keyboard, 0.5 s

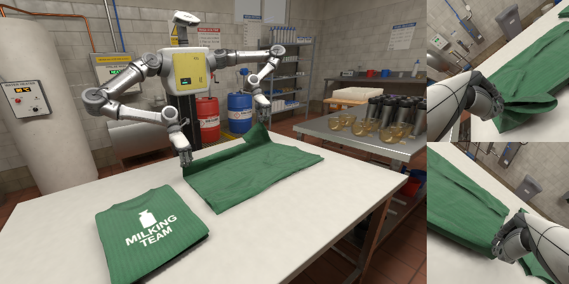R -154 410 785, -3 100 5, 51 6 -86, 0, tips 18 47 132, 25 62 135, 6 62 135, -11 58 131. L 262 315 1087, -2 100 3, -51 -3 86, 0, tips 18 -48 132, 25 -61 136, 7 -56 133, -11 -54 131. Base. Camera 1308, -3 37 93, 100 7 0

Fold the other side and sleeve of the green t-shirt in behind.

R> d11 f1 s19 i3 j2 thumb 1 0 0 index 0 -2 0 middle 0 -1 -1 ring 0 -2 0 L> d26 f4 s41 i2 j1 thumb 0 0 1
